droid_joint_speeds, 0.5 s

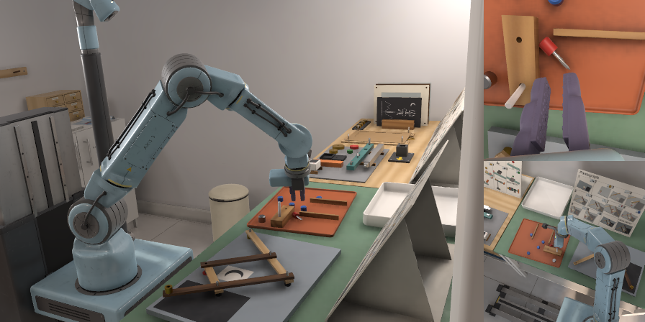R joints -15 34 30 102 -7 44 98, 454 366 83, -8 36 -93, 96 28 3, 14. Torso joints 416. Base. Camera 876 -785 559, -44 85 -28, 89 44 -7

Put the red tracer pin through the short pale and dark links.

[-0.13, 0.10, -0.03, -0.21, -0.41, 0.40, -0.45, 0.81, 0.000, 0.000, 0.000, 0.000]
